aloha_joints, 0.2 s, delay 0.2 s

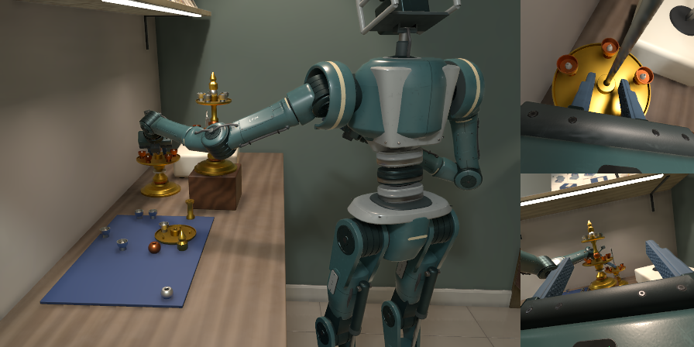R joints 2 24 -53 133 -18 -3 -146, 305 75 305, 46 80 38, 87 -50 1, 110. L joints 35 56 -6 50 -99 60 -48, 574 618 156, 73 -13 -67, -18 -98 0, 36. Torso joints 496. Base. Camera -1004 775 577, 90 -32 -31, -33 -94 0
[0.619, 0.976, -0.100, 0.869, -1.734, 1.042, -0.832, 0.32, 0.032, 0.410, -0.918, 2.324, -0.306, -0.044, -2.554, 1.00, 0.496, 0.000, 0.000, 0.000]

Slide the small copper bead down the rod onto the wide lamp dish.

[0.250, 1.119, 0.132, 1.137, -1.622, 1.050, -0.725, 0.39, 0.034, 0.410, -0.919, 2.325, -0.306, -0.046, -2.554, 1.00, 0.496, 0.000, 0.000, 0.000]
